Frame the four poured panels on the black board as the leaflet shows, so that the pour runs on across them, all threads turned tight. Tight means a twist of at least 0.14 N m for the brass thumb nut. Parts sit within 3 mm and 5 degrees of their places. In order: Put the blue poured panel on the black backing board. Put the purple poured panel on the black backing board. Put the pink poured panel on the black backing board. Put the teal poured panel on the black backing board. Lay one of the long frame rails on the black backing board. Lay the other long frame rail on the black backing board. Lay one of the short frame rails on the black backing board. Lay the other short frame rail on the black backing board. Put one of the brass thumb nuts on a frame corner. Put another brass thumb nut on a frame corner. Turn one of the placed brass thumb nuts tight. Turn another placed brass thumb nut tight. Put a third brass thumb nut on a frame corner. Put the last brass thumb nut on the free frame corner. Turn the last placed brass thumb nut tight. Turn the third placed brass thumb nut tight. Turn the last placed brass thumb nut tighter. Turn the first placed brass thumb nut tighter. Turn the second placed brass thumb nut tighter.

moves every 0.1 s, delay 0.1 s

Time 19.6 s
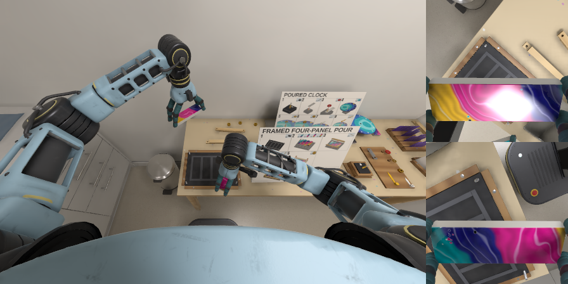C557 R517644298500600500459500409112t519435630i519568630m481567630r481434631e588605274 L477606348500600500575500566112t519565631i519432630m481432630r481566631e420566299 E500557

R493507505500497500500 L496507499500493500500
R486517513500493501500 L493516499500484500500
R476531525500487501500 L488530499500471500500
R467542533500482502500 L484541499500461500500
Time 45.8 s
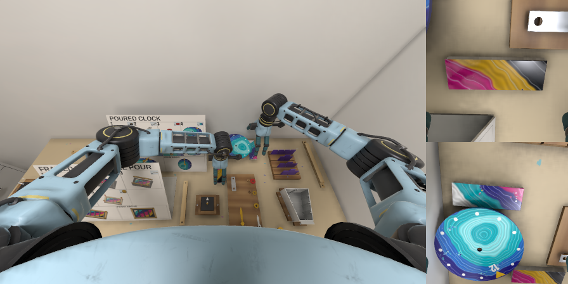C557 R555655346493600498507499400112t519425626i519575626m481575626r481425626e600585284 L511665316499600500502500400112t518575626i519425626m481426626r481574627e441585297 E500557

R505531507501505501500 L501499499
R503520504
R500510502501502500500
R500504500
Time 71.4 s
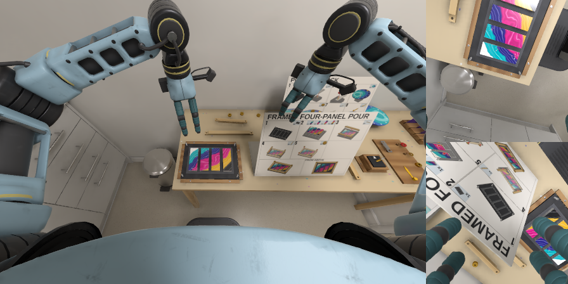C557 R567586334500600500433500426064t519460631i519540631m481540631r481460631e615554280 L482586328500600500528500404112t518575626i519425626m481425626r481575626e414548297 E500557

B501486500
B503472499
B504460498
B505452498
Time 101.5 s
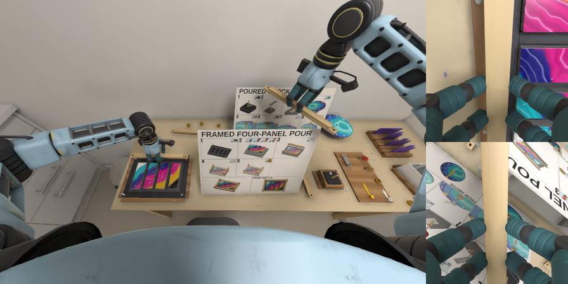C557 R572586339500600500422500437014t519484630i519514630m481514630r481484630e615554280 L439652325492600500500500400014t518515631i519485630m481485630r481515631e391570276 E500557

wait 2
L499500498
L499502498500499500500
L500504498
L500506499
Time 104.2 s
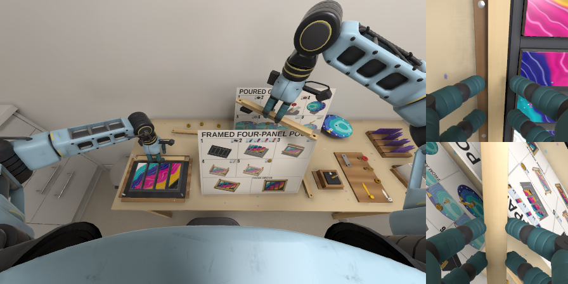C557 R547586326501600501444501417014t519484630i519514630m481514630r481484630e609551287 L441648325498600500505500400022t518519631i519481630m481481630r481519631e390569275 E500557

R483500490499494500500e493491506 L533461508500482498500
R492500494 L530473507500483499500
L523482505500487500500
R499499498 L512490501
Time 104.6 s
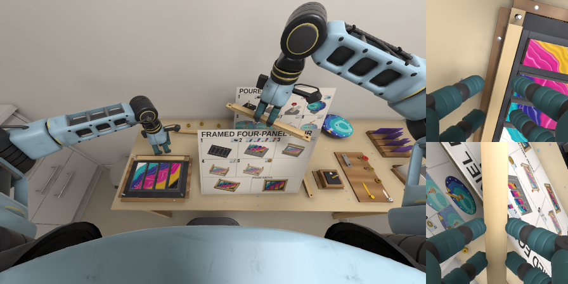C557 R542586324501600500448500415014t519484630i519514630m481514630r481484630e607549288 L452636328500600500526500403023t518520631i519480631m481480631r481520631e393567280 E500557

L505495500500497500500
L501498499
hold
hold
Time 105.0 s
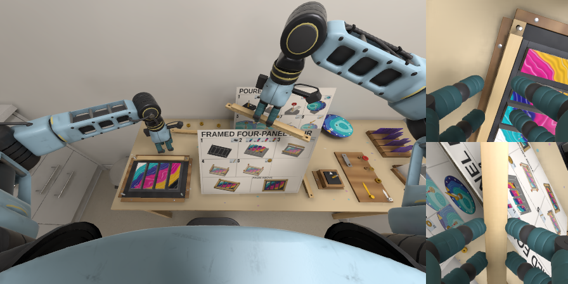C557 R542586324501600500448500415014t519484630i519514630m481514630r481484630e607549288 L452635328500600500527500404023t518520631i519480631m481480631r481520631e394567281 E500557

hold
hold
R501499499
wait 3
B498503500
B491513499
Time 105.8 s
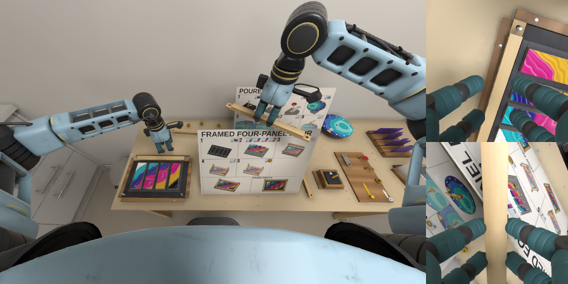C557 R542586324500600500448500415014t519484630i519514630m481514630r481484630e607549288 L452635328500600499527499404023t518520631i519480631m481480631r481520631e393567280 E500557

B482526499
R495497495501500500500 B475537498
B472543498
B472544498
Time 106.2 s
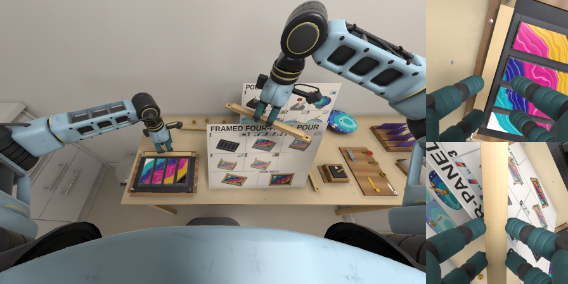C557 R542585323500600500448500415014t519484630i519514630m481514630r481484630e610549290 L452635328500600500527500404024t518520631i519480631m481480631r481520631e396567282 E500557

B475538498
B482527498
B491513499
B498509500
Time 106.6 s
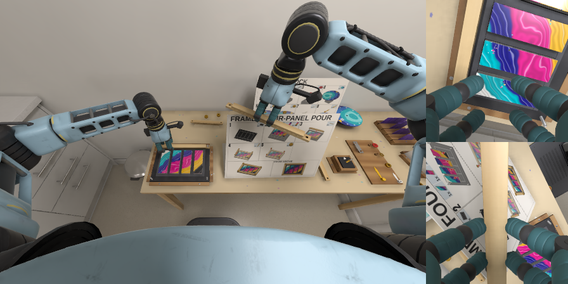C557 R543585325500600500448500415014t519484630i519514630m481514630r481484630e609549289 L454635329500600500527500404024t518520631i519480631m481480631r481520631e396567282 E500557

B500517500
B499531500
B498544500
B498552500
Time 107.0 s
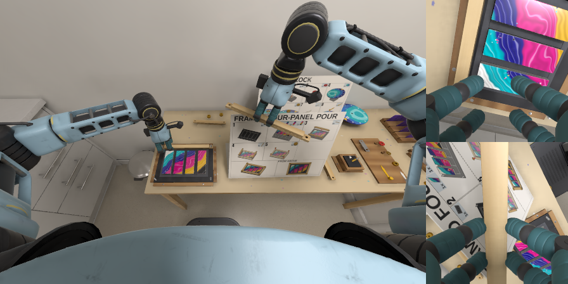C557 R541586324499600500448500415014t519484630i519514630m481514630r481484630e604549288 L451635328499600499527500404024t518520631i519480631m481480631r481520631e391567280 E500557

R494498497 B498554499
B499549499
B499541500
B499528500
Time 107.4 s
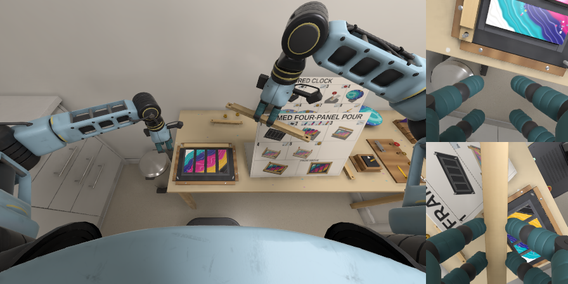C557 R543585324501600500448500415014t519484630i519514630m481514630r481484630e609549288 L453636328501600499527499404024t518520631i519480631m481480631r481520631e396567281 E500557

B499514500
hold
hold
hold
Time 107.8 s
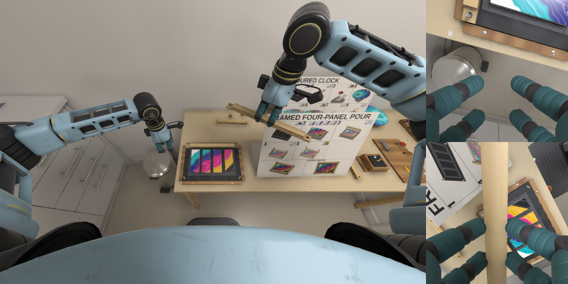C557 R543585324500600500448500415014t519484630i519514630m481514630r481484630e608549288 L453635328500600500527500404024t518520631i519480631m481480631r481520631e394567281 E500557

hold
hold
hold
Rt500512495m500480490
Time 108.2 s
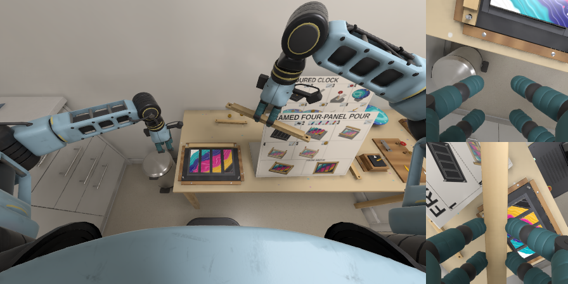C557 R542585324500600500448500415014t519484630i519514630m481514630r481484630e608549288 L452635328500600500527499404024t518520631i519480631m481480631r481520631e394567281 E500557

hold
hold
hold
hold
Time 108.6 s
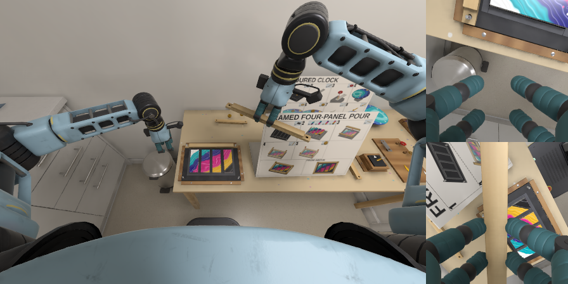C557 R542585324500600500448500415014t519484630i519514630m481515630r481484630e607549288 L452635328500600500527500404024t518520631i519480631m481480631r481520631e394567281 E500557

R494508496500498500500 Lt500503500i500497500m500497500r500503500
R488518492500495500500
R478534487500492500500
R470546483500489500500
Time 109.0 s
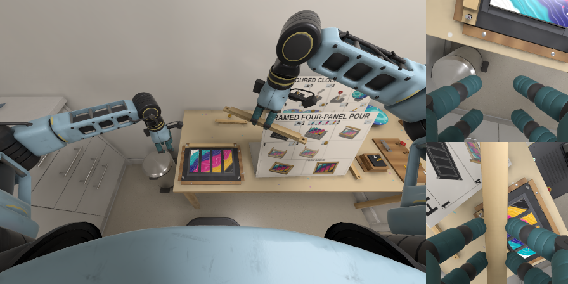C557 R537593321500600500454500411014t519484630i519514630m481515630r481484630e606551289 L452635328500600500527500404029t518523631i519478631m481478631r481523631e394567281 E500557

R464555480500487500500
R461559479500485500500
R460560478500485501500e474526515
R460560477501485501500e472526514
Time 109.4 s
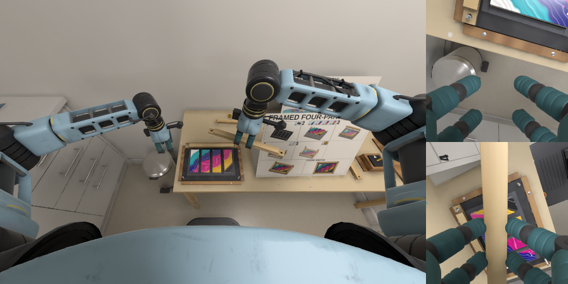C557 R526611315501600500467500405014t519484630i519514630m481515630r481484630e599560294 L452635328500600500527500404029t518523631i519478631m481478631r481523631e394567281 E500557

R460560477501485501500e469526513
R460560477500485501500
R461559478500485501500
R463557479500486501500
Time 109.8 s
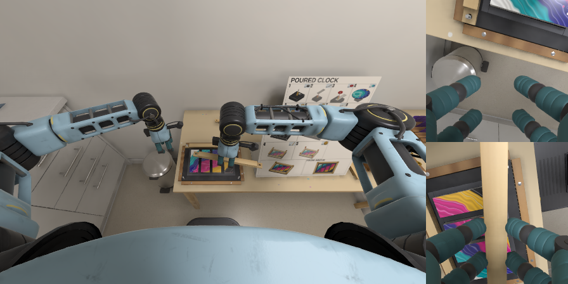C557 R512632308501600499485499401014t519484630i519514630m481515630r481484630e587569299 L452635328500600500527500404029t518523631i519477631m481478631r481523631e394567281 E500557

R468550482501487501500
R473541485501490501500
R481530488501493501500
R487520492501495501500
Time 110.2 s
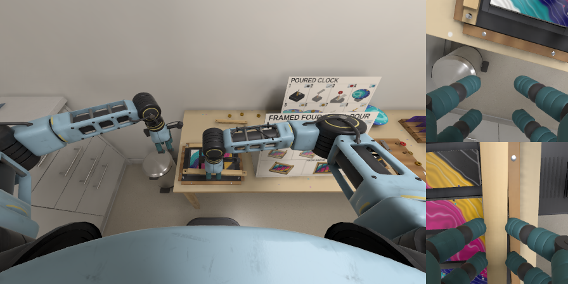C557 R502648302501600500498500400014t519484630i519514630m481515630r481484630e576578299 L452635328500600500527500404029t518523631i519477631m481478631r481523631e394567281 E500557

R493511495
hold
hold
hold
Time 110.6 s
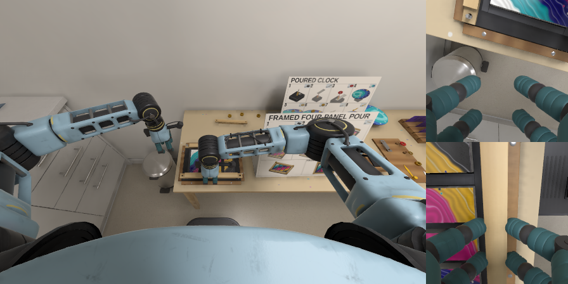C557 R500651301500600500500500400014t519484630i519514630m481515630r481484630e574579299 L452635328500600500527500404029t518523631i519477631m481478631r481523631e394567281 E500557

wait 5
R501501499
R501503499
R501505499
R501506499
R501506499
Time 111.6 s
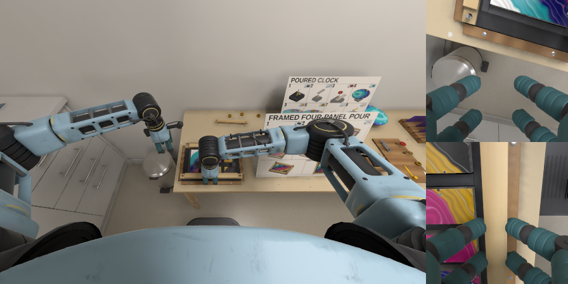C557 R500653301500600500500500400014t519484630i519514630m481515630r481484630e574580299 L452635328500600500527500404029t518523631i519477631m481478631r481523631e394567281 E500557

R501506499
R500506499
R500506499
R501507499
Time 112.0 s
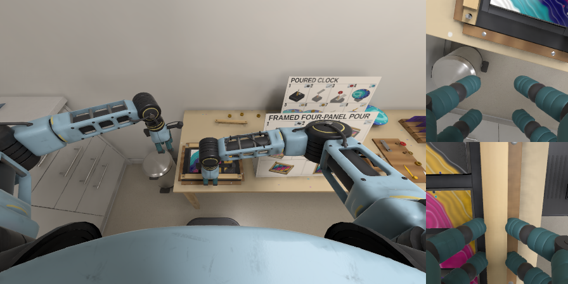C557 R500655301500600500500500400014t519484630i519514630m481515630r481484630e574581299 L452635328500600500527500404029t518523631i519477631m481478631r481523631e394567281 E500557

R501507499
R501507499
R501506498 L502499499
R501506498
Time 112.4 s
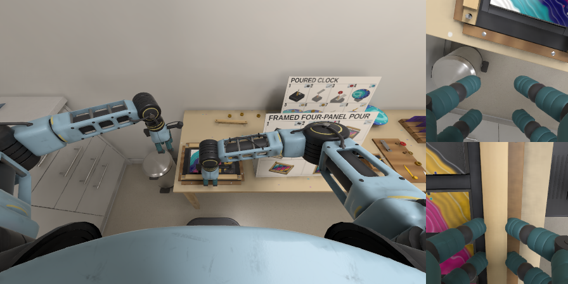C557 R500658301500600500500500400014t519484630i519514630m481515630r481484630e574582298 L453635328500600500527500404029t518523631i519477631m481478631r481523631e394567281 E500557

R501505499
Ri500481491m500480491r500523489
R501501499
hold
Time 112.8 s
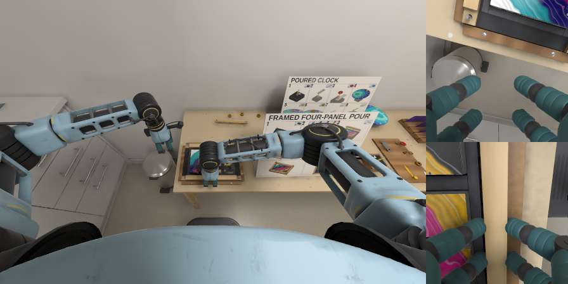C557 R500659301500600500500500400014t519484630i519514630m481515630r481484630e573583298 L453635328500600500527500404029t518523631i519477631m481478631r481523631e394567281 E500557

hold
Rt500507498i500489496m500488496r500513495 L500500499500493500500
R501500499500501500500t500501500i500499500m500499500r500501500 L501500499500485500500
Rt500498500i500502500m500502500r500498500 L501499499500477500500
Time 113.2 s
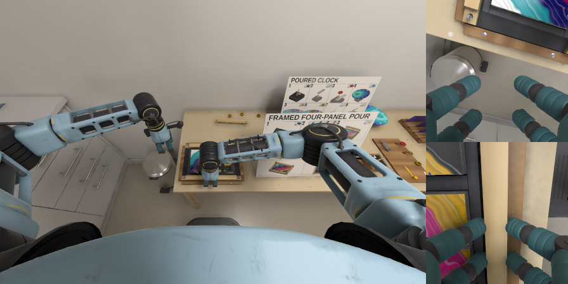C557 R500659301500600500500500400016t519483630i519516630m481516631r481484631e573583298 L453636328500600499537499407029t518523631i519477631m481478631r481523631e394567281 E500557

R500499499500500500500 L501499499500473500500
R501491499 L501499499500476500500
R501481500500500500500 L501500499500482500500
R504467501500503500500
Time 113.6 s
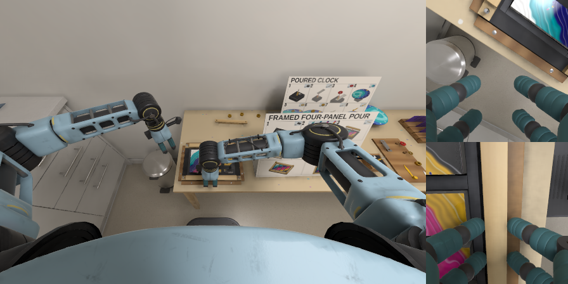C557 R500655301500600501500501400019t519482630i519517630m481517630r481482630e574582298 L453636328500600499560499420029t518523631i519477631m481478631r481523631e394568281 E500557

R510458502500508500500i500501500m500502500r500499500
R523458508500520500500t500499501i500502501e526481501
R535463513499531500500t500498501i500503501m500503501r500498501e536482496
R539471515499535500500e537484493
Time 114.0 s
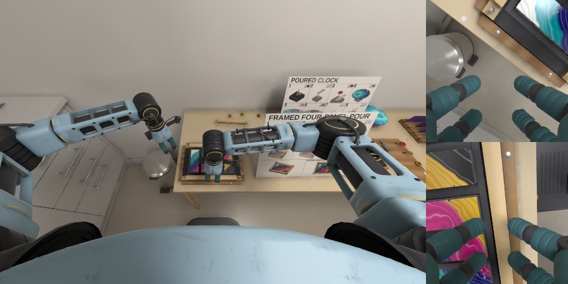C557 R506643304500600501480501402021t519481631i519518630m481519631r481481631e582576299 L453636328501600499561499421029t518523631i519477631m481478631r481523631e394568281 E500557

R536477513500532500500e533488491 L501499499
R527484509500524500500
R518490506500517499500
R510495503i500501500
